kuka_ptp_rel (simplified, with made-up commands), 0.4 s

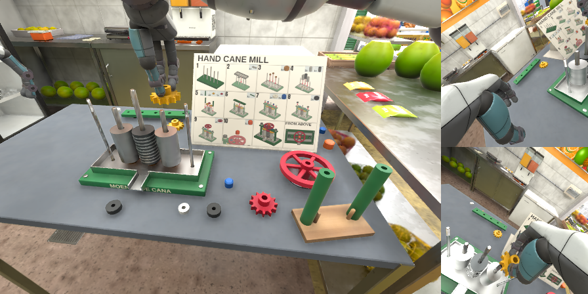R joints 148 11 -81 101 74 -97 86, 684 193 256, -1 0 -100, 100 3 -1, 17, tips 22 41 152, 33 77 154, 8 78 154. L joints -18 92 79 98 97 -75 -5, 673 602 214, 1 1 -100, -97 26 -1, 62, tips 21 -17 153, 34 -99 155, 9 -99 154. Torso joints 236. Base. Head 7 36. Camera 278 12 397, 80 11 -59, 13 -99 0

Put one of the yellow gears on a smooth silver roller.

R: PTP_REL {A1 -0.47, A2 -1.25, A3 -0.81, A4 -0.06, A5 -0.41, A6 0.03, A7 1.40}
R: GRIP(2.0)
L: PTP_REL {A1 0.02, A2 -0.08, A3 0.02, A4 -0.01, A5 0.04, A6 -0.01, A7 -0.07}
